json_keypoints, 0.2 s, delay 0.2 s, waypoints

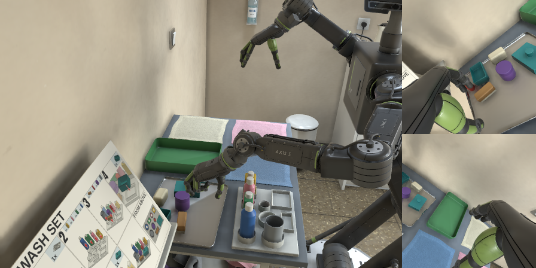R 426 27 438, 0 0 -100, 100 0 0, 96, tips 15 -12 123, 21 106 124, 4 106 125, -13 107 122, -28 104 102. L 553 385 149, 6 -1 -100, -100 2 -6, 59, tips 15 -10 125, 23 -84 125, 6 -85 125, -10 -40 66, -21 -39 60. Base. Camera 422 1255 818, 15 -87 -47, -99 -17 1
{"right": {"points": [425.9, 27.1, 557.8, 367.7, 26.8, 437.9, 483.7, 26.8, 437.8], "thumb": [14.9, -12.0, 123.1], "index": [21.1, 105.6, 124.2], "middle": [3.9, 106.3, 125.3], "ring": [-12.6, 106.7, 121.6], "little": [-28.2, 104.3, 102.2]}, "left": {"points": [545.9, 386.2, 268.3, 513.7, 386.0, 146.1, 593.0, 384.3, 151.0], "thumb": [15.0, -9.9, 124.6], "index": [23.4, -84.0, 125.3], "middle": [6.1, -84.7, 125.2], "ring": [-9.8, -40.0, 66.1], "little": [-21.2, -39.2, 59.6]}, "base": [0.0, 0.0, 0.000]}

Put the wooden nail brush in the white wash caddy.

{"right": {"points": [425.6, 27.0, 557.5, 367.5, 26.9, 437.6, 483.5, 26.9, 437.4]}, "left": {"points": [598.0, 378.9, 236.3, 568.4, 374.4, 113.5, 647.1, 384.9, 120.0], "thumb": [15.2, -10.1, 124.6], "index": [23.4, -83.4, 125.7], "middle": [6.1, -84.0, 125.2], "ring": [-9.9, -40.2, 66.0], "little": [-21.6, -39.2, 59.3]}, "base": [0.0, 0.2, 0.000]}
